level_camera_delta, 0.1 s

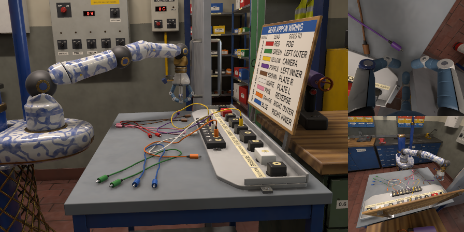R 28 300 1605, -1 100 -1, 7 1 100, 25, tips 0 -20 133, 18 10 132, -18 10 133. Base. Camera 1203, -1 22 97, 100 3 0

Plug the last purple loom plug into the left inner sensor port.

R498503495500498500501t500500499i500500500m500500500 B500500500
